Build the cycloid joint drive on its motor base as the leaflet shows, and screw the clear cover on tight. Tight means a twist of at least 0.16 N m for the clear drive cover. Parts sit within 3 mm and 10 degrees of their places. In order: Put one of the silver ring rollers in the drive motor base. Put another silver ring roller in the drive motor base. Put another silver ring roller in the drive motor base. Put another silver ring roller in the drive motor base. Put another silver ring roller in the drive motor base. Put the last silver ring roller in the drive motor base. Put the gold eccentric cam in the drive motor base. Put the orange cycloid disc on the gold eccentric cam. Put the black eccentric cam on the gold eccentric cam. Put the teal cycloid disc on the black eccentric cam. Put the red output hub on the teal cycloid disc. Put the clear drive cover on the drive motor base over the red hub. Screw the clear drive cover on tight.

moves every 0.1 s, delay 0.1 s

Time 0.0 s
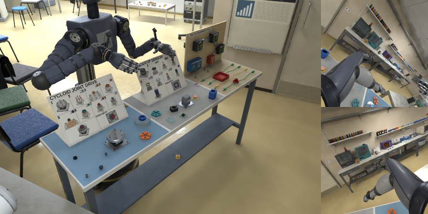C534 R468630545587548514529474408096t515488623i521606624m504606625r487607622l472604602e355642521 L505648633483507402402506518096t515512623i521394624m504394625r487393622l472396602e446690736

hold
R500498500 L500498500
R500492500e500492500 L500492500e500492500
R500484500e500483500 L500484500e499483500
R500477500e500478500 L500477500e501478500
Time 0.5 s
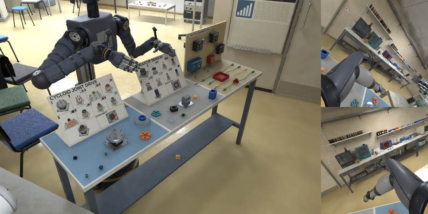C534 R468628545587548514529474408096t515488623i521606624m504606625r487607622l472604602e355640521 L506645633483507402402506518096t515512623i521394624m504394625r487393622l472396602e446689736

R499474501e502478499 L499473501e503479499
R500476501e502479499 L499476501e502480499
R500480500e500480500 L501481500e500481500
R500481499e500481500 L501481499e500480500
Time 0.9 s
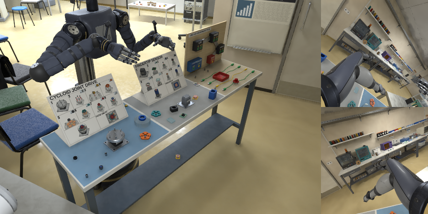C534 R468617545587548514529474408096t515488623i521606624m504606625r487607622l472604602e355631520 L505635633483507402402506518096t515512623i521394624m504394625r487393622l472396602e447680736

R500479500e500480500 L500479500e500480500
R500480500e500480500 L499480500e499480500
R500481500e499480500 L500482500e499480501
R500486500e498481501 L500486500e496480502
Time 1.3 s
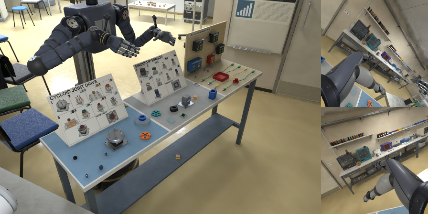C534 R468608545587548514529474408096t515488623i521606624m504606625r487607622l472604602e355622520 L505626633483507402402506518096t515512623i521394624m504394625r487393622l472396602e447671736

R500493500e498488501 L500493500e496486502
hold
hold
R500499500
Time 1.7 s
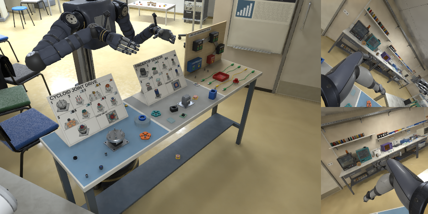C534 R468606545587548514529474408096t515488623i521606624m504606625r487607622l472604602e354617521 L505623633483507402402505518096t515512623i521394624m504394625r487393622l472396602e445665736

hold
hold
R500500501501500500500
R501503501503499500500
R502507502507499500500
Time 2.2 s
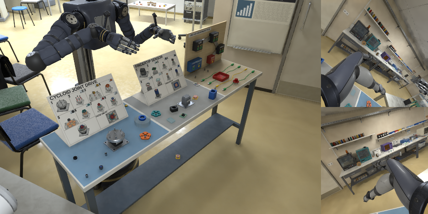C534 R468606545587548514529474408096t515488623i521606624m504606625r487607622l472604602e355617521 L505623633483507402402506518096t515512623i521394624m504394625r487393622l472396602e446665736

R504511504512499501500e500498499
R505515505516498501500
R505518506520498501500
R505522508525499502500e498499500
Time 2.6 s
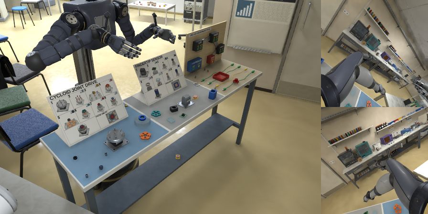C534 R470610547586545524532490406096t515488623i521606624m504606625r487607622l472604602e354617521 L505623633483507402402506518096t515512623i521394624m504394625r487393622l472396602e446665736

R505524509530500502500e498497500
R504525509534501503500e497499501
R504527509538503504500e498500501
R503528509542506505500e497498500
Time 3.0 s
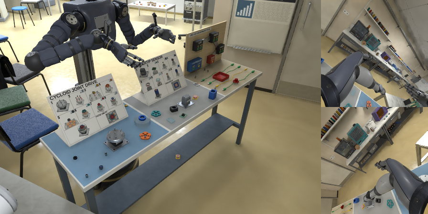C534 R472620551584533542531533411096t515488623i521606624m504606625r487607622l472604602e353617521 L505623633483507402402506518096t515512623i521394624m504394625r487393622l472396602e446665736

R502528508546509506500e496498500
R501528506549512507500e496500501
R500528504552516508500e495500501
R499527501554519510500e496499501
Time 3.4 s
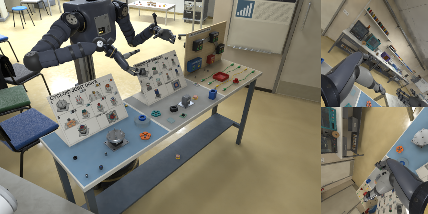C534 R473634555590506543513591460096t515488623i521606624m504606625r487607622l472604602e351617521 L505623633483507402402506518096t515512623i521394624m504394625r487393622l472396602e446665736

R499527498556522511500e496500501
R499528494558525512500e496500501
R498528490559528514500e495499501
R496529485559531515500e494498501
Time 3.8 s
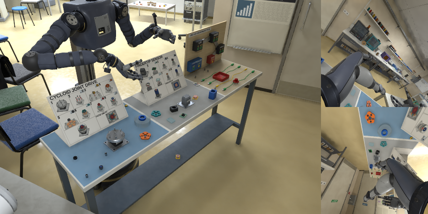C534 R473646552600500508497590544096t515488623i521606624m504606625r487607622l472604602e349617522 L505623633483507402402506518096t515512623i521394624m504394625r487393622l472396602e446665736

R495531482559533515500e495499501
R493532479559535515500e495499501
R492532475558537515500e495499501
R490533471556539514500e495498501
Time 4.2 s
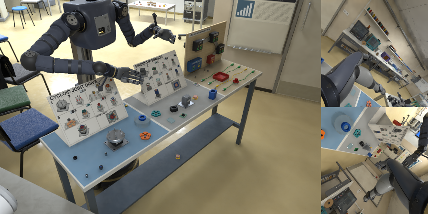C534 R470661542589535470523522595096t515488623i521606624m504606625r487607622l472604602e347616522 L505623633483507402402506518096t515512623i521394624m504394625r487393622l472396602e446666736

R487535469555540512500e495500502
R484535467552541511500
R480536466549542509500
R478535464545543507500
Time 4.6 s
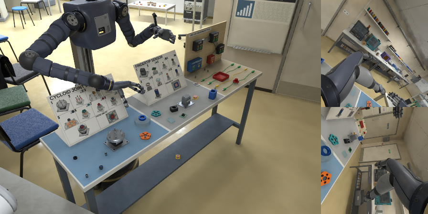C534 R463678528557577471576464554096t515488623i521606624m504606625r487607622l472604602e345616523 L505623633483507402402506518096t515512623i521394624m504394625r487393622l472396602e446665736

R474535464542543506500e495498501
R471533464538542504500e497496500
R469532465533541503500e497496500
R467531467529540502500e496498501
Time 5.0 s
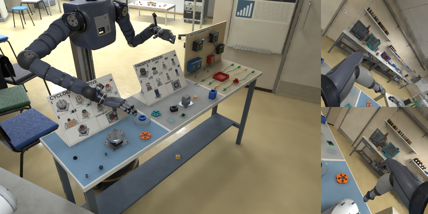C534 R451694512538592495588462472096t515488623i521606624m504606625r487607622l472604602e344615523 L505623633483507402402506518096t515512623i521394624m504394625r487393622l472396602e446665736

R466528470524538501500e496498501
R466525473520535501500e498498500
R468521475517531500500e498497500
R469518479514528500500
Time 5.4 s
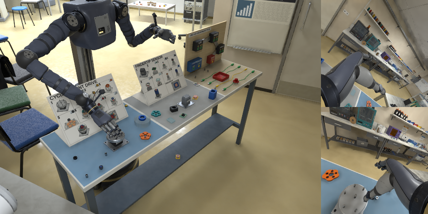C534 R438705501537593507561481423096t515488623i521606624m504606625r487607622l472604602e343615524 L505623633483507402402506518096t515512623i521394624m504394625r487393622l472396602e446666736

R472516483510525500500
R477513486508520500500
R481509489506515500500
R486506493503511500500
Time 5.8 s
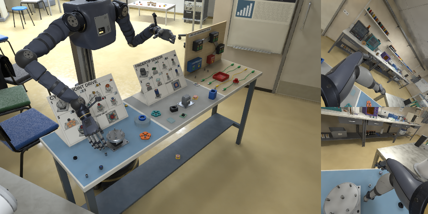C534 R425712493541591508527497404096t515488623i521606624m504606625r487607622l472604602e341615524 L505623633483507402402506518096t515512623i521394624m504394625r487393622l472396602e446665736

R493504497502506500500
R498502499501502500500
hold
hold
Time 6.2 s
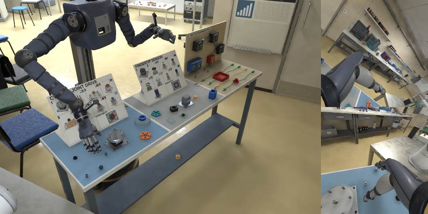C534 R421714490542590507516500401096t515488623i521606624m504606625r487607622l472604602e341615524 L505623633483507402402506518096t515512623i521394624m504394625r487393622l472396602e446665736

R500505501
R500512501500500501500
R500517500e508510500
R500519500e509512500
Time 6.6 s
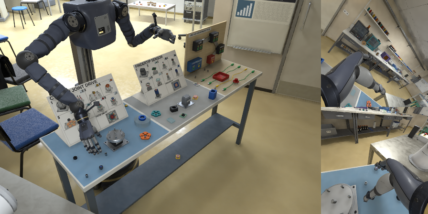C534 R421717491541591507516500401096t515488623i521606624m504606625r487607622l472604602e342617525 L505623633483507402402506518096t515512623i521394624m504394625r487393622l472396602e446665736

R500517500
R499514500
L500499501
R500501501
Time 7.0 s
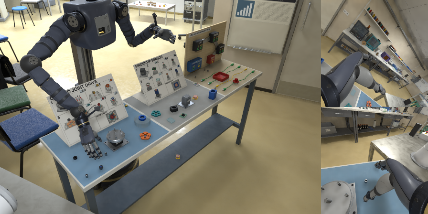C534 R421724490541591507516500401096t515488623i521606624m504606625r487607622l472604602e345622525 L505623633483507402402506518096t515512623i521394624m504394625r487393622l472396602e446665736

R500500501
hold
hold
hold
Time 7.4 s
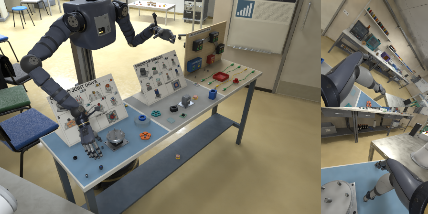C534 R421724491541591507516500401096t515488623i521606624m504606625r487607622l472604602e345622525 L505623633483507402402506518096t515512623i521394624m504394625r487393622l472396602e446665736

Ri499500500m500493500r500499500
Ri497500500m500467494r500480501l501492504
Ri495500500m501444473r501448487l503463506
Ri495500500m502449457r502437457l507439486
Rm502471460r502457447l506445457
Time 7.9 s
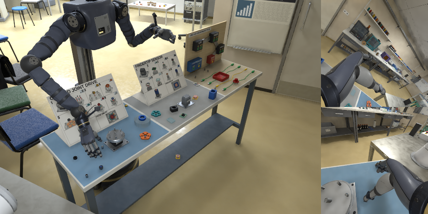C534 R421724491541591507516500401080t515488623i517605624m505560610r488569617l473580609e345622525 L505623633483507402402506518096t515512623i521394624m504394625r487393622l472396602e446665736

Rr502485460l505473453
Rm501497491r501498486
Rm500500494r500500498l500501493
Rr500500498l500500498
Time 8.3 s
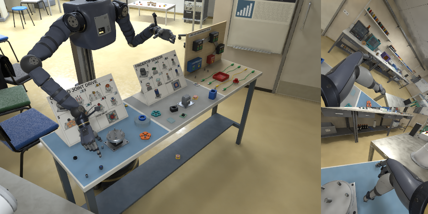C534 R421724491541591507516500401072t515488623i515605624m506543578r490540569l479539562e345622525 L505623633483507402402506518096t515512623i521394624m504394625r487393622l472396602e446665736

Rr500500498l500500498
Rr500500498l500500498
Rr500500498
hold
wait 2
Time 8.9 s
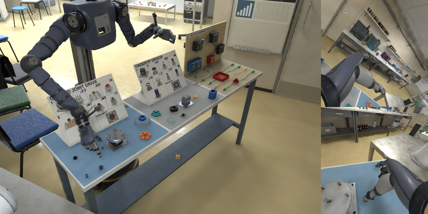C534 R421724491541591507516500401072t515488623i515605624m506544574r490540566l479539560e345622525 L505623633483507402402506518096t515512623i521394624m504394625r487393622l472396602e446665736

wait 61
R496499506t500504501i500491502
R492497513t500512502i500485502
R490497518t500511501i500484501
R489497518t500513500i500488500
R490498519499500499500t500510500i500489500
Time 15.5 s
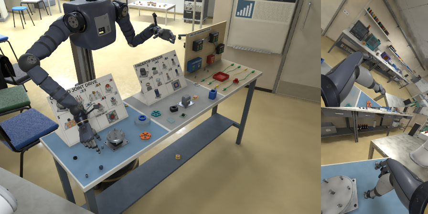C534 R418723496541591507516500401053t515499625i515589626m506544574r490540566l479539560e341620526 L505623633483507402402506518096t515512623i521394624m504394625r487393622l472396602e446665736

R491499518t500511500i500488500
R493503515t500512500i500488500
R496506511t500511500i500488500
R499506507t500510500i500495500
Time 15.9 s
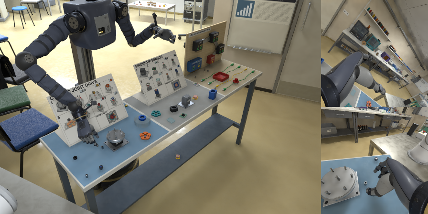C534 R414724503542591506516499401032t515513625i515575626m506544574r490540566l479539560e339620526 L505623633483507402402506518096t515512623i521394624m504394625r487393622l472396602e446665736

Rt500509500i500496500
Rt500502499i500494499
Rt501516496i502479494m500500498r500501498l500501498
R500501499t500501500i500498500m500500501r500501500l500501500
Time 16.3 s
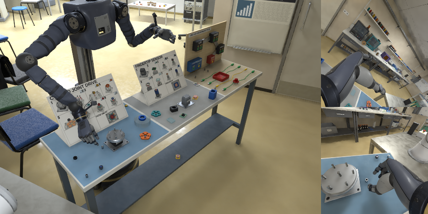C534 R414725505542591506516499401021t515521624i515570625m506544574r490540566l479539560e339620527 L505623633483507402402506518096t515512623i521394624m504394625r487393622l472396602e446665736

R504508499501500500500t500512498i501492498m500500499r500501499l500500499
R509515500t500496502i499509503m500500501r500500501l500500501
R511518501t500499501i500503501
R509518501t500499502i499504502m500500501
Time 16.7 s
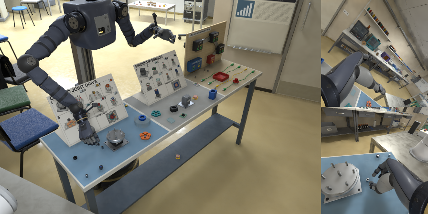C534 R416728504542590507516500401007t515530623i516560624m506544573r490541565l478539559e341624527 L505623633483507402402506518096t515512623i521394624m504394625r487393622l472396602e446665736

R507515501t500503500i500498500l501500500
R504510501t500504499i500496499m500500498r500500498l501500498e508507500
Rt500501500i499500500m500500501r500500501l501500500e506502499
R501501499m500500501r500500501
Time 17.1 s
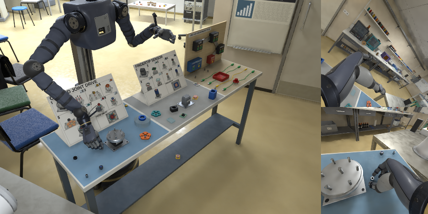C534 R419735505542590507516500401009t516530624i516562625m506544574r490540566l479539559e345630528 L505623633483507402402506518096t515512623i521394624m504394625r487393622l472396602e446665736

Rr500500501
R500500500t500504500i501496500
Rt500506500i501495500
Ri501495500
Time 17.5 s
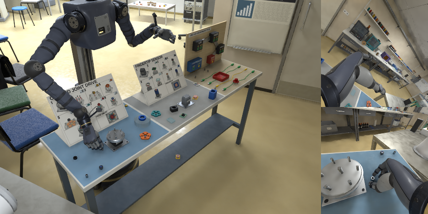C534 R419735505542591507516500401007t515531625i516562626m506544574r490540566l479539559e346630528 L505623633483507402402506518096t515512623i521394624m504394625r487393622l472396602e446665736

Rt499505500i500495500
Rt499505500i500495500
Rt500503499i500497499
Rt501504498i501496498m500500498r500500498l500500499
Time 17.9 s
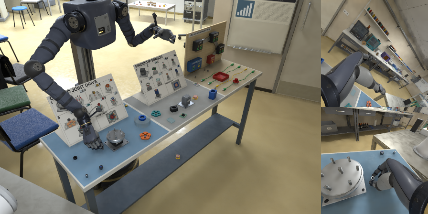C534 R419735505542591507516500401002t515535625i516559626m506544575r490540566l479539559e346630528 L505623633483507402402506518096t515512623i521394624m504394625r487393622l472396602e446665736

Rm500500497r500500497l500500498
Rl500500497
Ri500497499m500500497r500500497
hold
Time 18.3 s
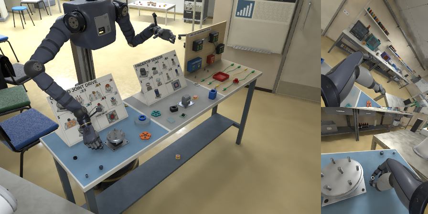C534 R419735505542591507516500401001t515535624i516558625m506544572r490540564l479540557e346630528 L505623633483507402402506518096t515512623i521394624m504394625r487393622l472396602e446665736

R500499501
R500494501
R500488500
R500480500500501501500
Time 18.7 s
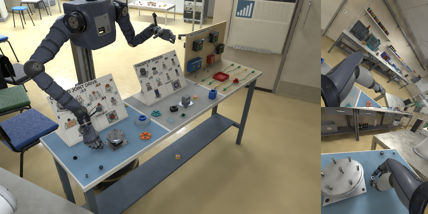C534 R419734505542591507516500401001t515535624i516558625m506544570r490540562l479539556e345629528 L505623633483507402402506518096t515512623i521394624m504394625r487393622l472396602e446665736

R501473502500503501500
R506464507500509500500
R511458515500515499500
R519463528500519500500
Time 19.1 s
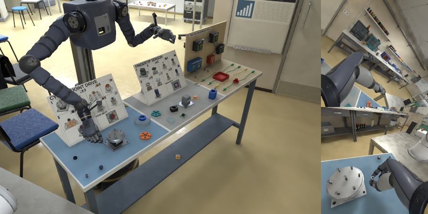C534 R420722506542591504509500400001t515535624i516558625m506544570r490540562l479539556e342622526 L505623633483507402402506518096t515512623i521394624m504394625r487393622l472396602e446665736

R526473537500520501500
R528485538501517501500e527529502
R524494532501513500500e529529504
R517504522500509500500e523524505
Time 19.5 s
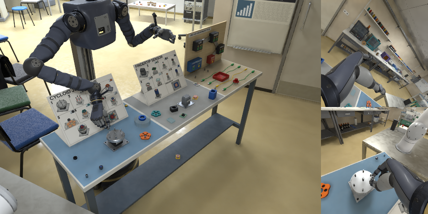C534 R430710519541591492481500402001t515535624i516558625m506544570r490540562l479539556e349627526 L505623633483507402402506518096t515512623i521394624m504394625r487393622l472396602e446665736

R509511512500505500500
R504509505
hold
hold
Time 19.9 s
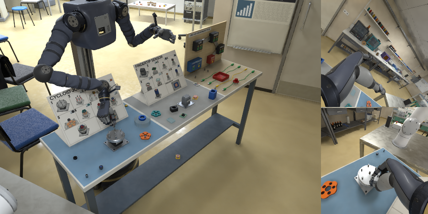C534 R435712526540591489473500404001t515535624i516558625m506544570r490540562l479539556e356635528 L506623633483507402402506518096t515512623i521394624m504394625r487393622l472396602e446665736

hold
hold
R500502500499500500500
R499504500498500500500
R499506501498500500500
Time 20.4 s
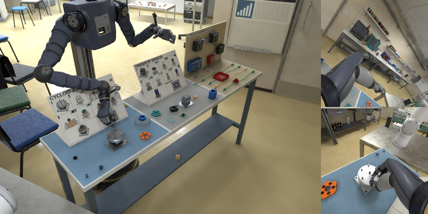C534 R435713526540591488473499404001t515535624i516558625m506544570r490540562l479539556e356635528 L506623633483507402402506518096t515512623i521394624m504394625r487393622l472396602e446665736

R500506501
R500506500
R500506500
R500506500
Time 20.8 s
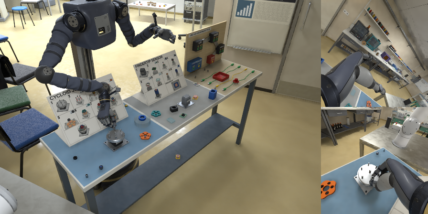C534 R434716526540591487473498404001t515535624i516558625m506544570r490540562l479539556e356637529 L505623633483507402402506518096t515512623i521394624m504394625r487393622l472396602e446665736

R500505500
R500505500
R500505500
R500506500
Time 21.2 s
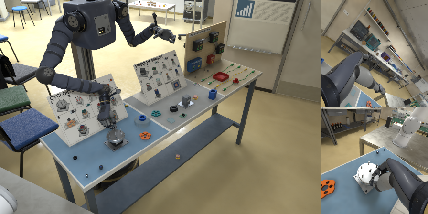C534 R434718526540591487473498404001t515535624i516558625m506544570r490540562l479539556e357638530 L505623633483507402402506518096t515512623i521394624m504394625r487393622l472396602e446665736

R500506500
hold
Rt499503499m500500499r500501499
hold
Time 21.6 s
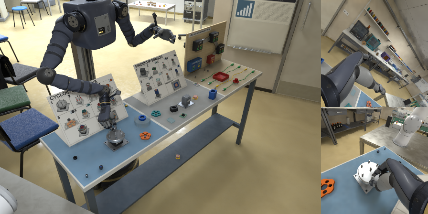C534 R435720526540591487473498404001t516535624i516558625m506544570r490540562l479539556e357640530 L505623633483507402402506518096t515512623i521394624m504394625r487393622l472396602e446665736

hold
Rt500502500i500498500
Rt500501500i500499500
Rt500499500i500501500r500499500
Rt501498500i500503500m500500501
Rt500496500i499504500
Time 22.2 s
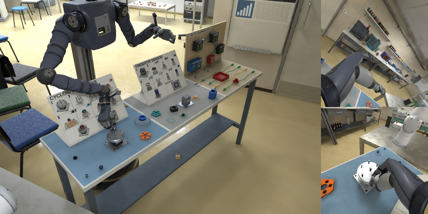C534 R434720526540591487473498404003t515534624i516559626m506544569r490541561l479539556e357640530 L505623633483507402402506518096t515512623i521394624m504394625r487393622l472396602e446665736

Rt500496500i499504500
Ri500504500m500500501r500500502l500500501
Rt500498500m500500502l500500502
Ri500502500
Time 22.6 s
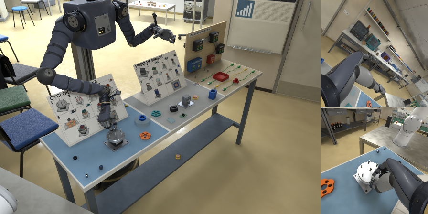C534 R434720526540591487473498404009t515530624i515563625m507544571r491540562l479539557e357640530 L505623633483507402402506518096t515512623i521394624m504394625r487393622l472396602e446665736

Rm500500502r500500502l500500502
R500498500r500500502
R500493500m500500502
R499487499r500500502
R498481498
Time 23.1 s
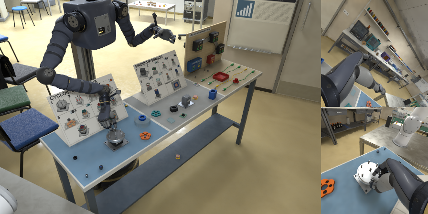C534 R434718526540591487473498404010t515529624i515565626m507544574r491540565l478539559e356638530 L505623633483507402402506518096t515512623i521394624m504394625r487393622l472396602e446665736

R495482491500501499500t500499500i500501500l500500501
R488490474500502499500
R481499460500503500500t500498500i500502500e486478492
R476504449500505500500e486477493
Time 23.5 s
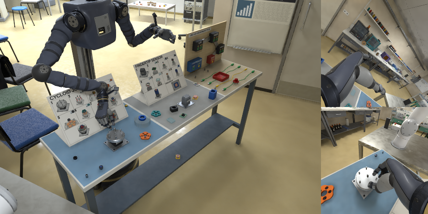C534 R431712518540590486471498404012t515528624i515566626m507544574r491540566l478539560e351631527 L506623633483507402402506518096t515512623i521394624m504394625r487393622l472396602e446665736

R473505444501507500500t500498500e486479495
R472505443501508500500
R473504444500508500500t500498500i499502500
R473505444500507500500
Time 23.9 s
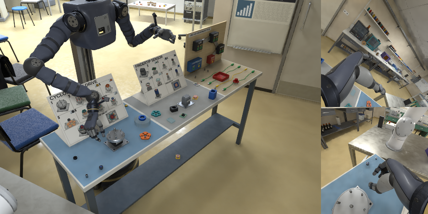C534 R421714496539590483462499408014t515527624i515567626m507544574r491540566l478539560e347625525 L505623633483507402402506518096t515512623i521394624m504394625r487393622l472396602e446665736

R474505445500507500500t500498500
R476506449500506500500i500501500
R480508455500505500500e507501498
R485511463500504500500
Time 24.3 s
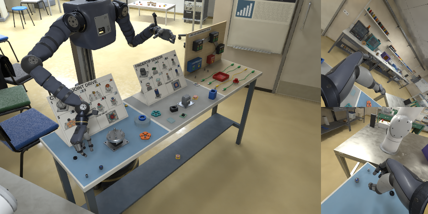C534 R408718469537591479452500412017t515525624i515569626m507544574r491540566l478539560e347623525 L505623633483507402402506518096t515512623i521394624m504394625r487393622l472396602e446665736

R491513472500503500500
R497515483
R501513492
R501507497
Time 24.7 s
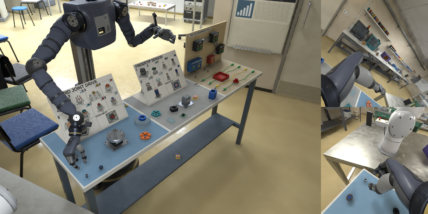C534 R405723459537591479449500414017t515524624i515569626m507544574r491540566l478539560e351627525 L505623633483507402402506518096t515512623i521394624m504394625r487393622l472396602e446665736

R500502500
hold
hold
R505508497
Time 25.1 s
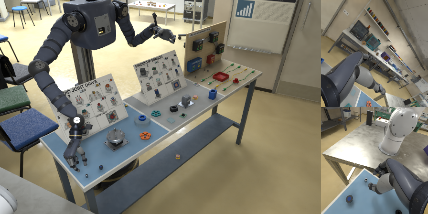C534 R405725458536591478449500414017t515524624i515569626m507544574r491540566l478539560e352629525 L505623633483507402402506518096t515512623i521394624m504394625r487393622l472396602e446665736

R509516494t500501500i500498500
R510519494t501504499i501496499m500499498r500500498l501500499
R508518494500501500500t500504500i500496500m500499500r499500500l501500500
R506514496t500503500i500497500r500500499l500500499
